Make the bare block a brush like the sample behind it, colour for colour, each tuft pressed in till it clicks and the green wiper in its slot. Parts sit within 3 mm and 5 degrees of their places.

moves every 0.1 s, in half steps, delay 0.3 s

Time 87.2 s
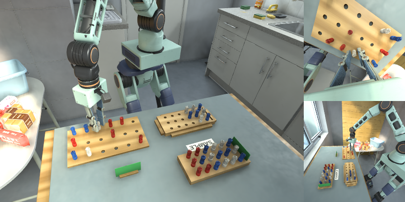C539 R454627373500600500456500410014e471499437

hold
hold
R500472500
R503444500
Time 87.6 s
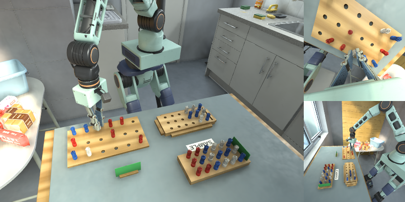C539 R454627373500600500456500410013e471499437

R520438502
R539450505
R568470505
R591484509
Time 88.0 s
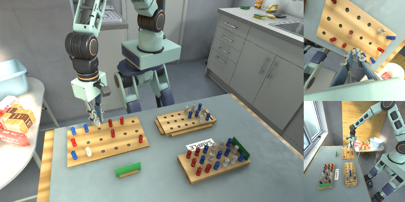C539 R456618373500600500456500410013e473495441

R603494508
R604500509
R601502509
R603500511
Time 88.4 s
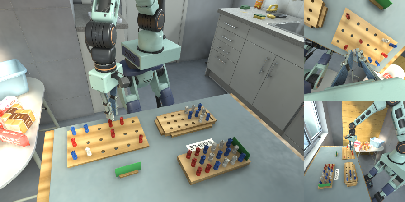C539 R477613375500600500456500410013e482490444

R604500509
R603500508
R603500508
R601500509e532500495
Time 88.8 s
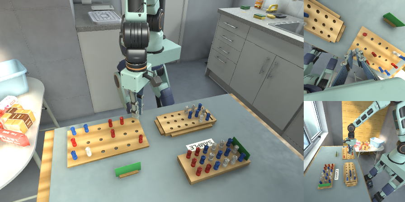C539 R496613376499600500456500410013e491488444

R601500509e531502494
R603500508
R603500508
R600502510
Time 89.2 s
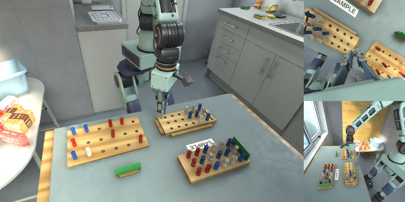C539 R519613378499600500456500410013e500488443

R584504510
R568506505
R544512504
R522518503
